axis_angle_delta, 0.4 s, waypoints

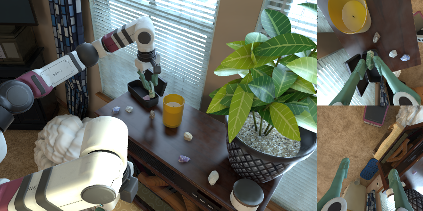R 526 33 1269, 0 0 -100, 0 100 0, 100. L 381 554 1203, 7 8 -99, -48 -87 -10, 19. Camera 684 -170 1769, -26 71 -65, 93 37 3

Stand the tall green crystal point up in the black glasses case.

right position: 0.1 0.0 0.0; rotation: 0.02 -0.91 -0.42 0.1
left position: -8.2 6.6 -0.7; rotation: -0.24 0.93 0.26 9.4; gripper: 0.0
